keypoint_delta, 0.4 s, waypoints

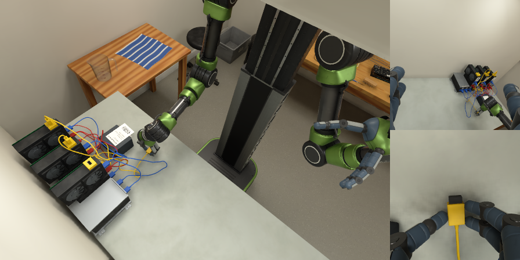R -155 1056 572, -1 100 0, 89 0 -45, 21, tips 0 -18 143, 12 21 146, -12 20 146. L 365 468 261, -91 29 -29, -38 -34 86, 126, tips 0 75 145, 12 -74 147, -12 -74 147. Base. Camera 1934, 6 83 55, 100 -7 0

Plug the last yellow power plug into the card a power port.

R500489500497501503505501499t500500500i500500500m500500500 L500500500 B500500500
